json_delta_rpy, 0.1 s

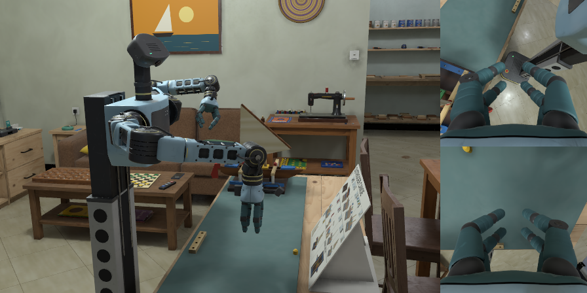R 512 -343 143, -1 0 -100, 0 -100 0, 26, tips 19 -21 131, 19 21 131, -19 21 131, -19 -21 131. L 209 341 320, 3 -67 -74, -90 -34 26, 26, tips 19 21 131, 19 -21 131, -19 -20 131, -19 20 131. Base. Camera 698 -1614 687, -21 95 -23, 98 21 -2

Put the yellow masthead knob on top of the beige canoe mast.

{"right": {"position": {"x": 17.5, "y": 16.7, "z": -9.9}}}
